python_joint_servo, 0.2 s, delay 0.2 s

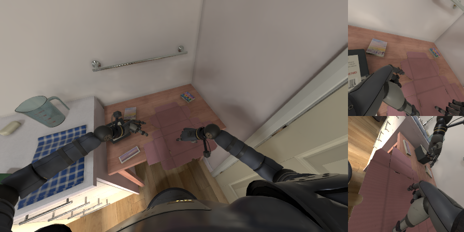R joints 6 39 -34 111 47 -55 -43, 428 -146 30, 24 -8 -97, 29 96 0, 72, tips 15 -12 123, 16 105 124, 6 44 74, -10 40 67, -22 39 60. L joints 36 49 -64 103 57 -31 83, 509 90 111, -10 -83 -55, -92 -13 36, 72, tips 15 12 123, 15 -105 124, 6 -44 74, -10 -40 66, -22 -38 60. Torso joints 786. Base. Head -10 52. Camera 124 -13 691, 61 -11 -79, -17 -98 0
right.servo_j([0.112, 0.677, -0.591, 1.939, 0.824, -0.953, -0.745])
right.gripper.move(0.072)
right.move_thumb(0.015, -0.012, 0.123)
right.move_index(0.016, 0.105, 0.124)
right.move_middle(0.006, 0.044, 0.074)
right.move_ring(-0.010, 0.040, 0.067)
right.move_little(-0.022, 0.039, 0.060)
left.servo_j([0.636, 0.861, -1.120, 1.796, 0.998, -0.547, 1.454])
left.gripper.move(0.072)
left.move_thumb(0.015, 0.012, 0.123)
left.move_index(0.015, -0.105, 0.124)
left.move_middle(0.006, -0.044, 0.074)
left.move_ring(-0.010, -0.040, 0.066)
left.move_little(-0.022, -0.038, 0.060)
torso.move(0.786)
base.move(0.000, 0.000, 0.000)
head.move(-0.176, 0.907)

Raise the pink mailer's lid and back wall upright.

right.servo_j([0.098, 0.645, -0.605, 1.869, 0.830, -0.908, -0.814])
right.move_little(-0.021, 0.039, 0.060)
left.servo_j([0.630, 0.868, -1.123, 1.767, 1.093, -0.475, 1.399])
left.gripper.move(0.071)
left.move_little(-0.021, -0.039, 0.060)
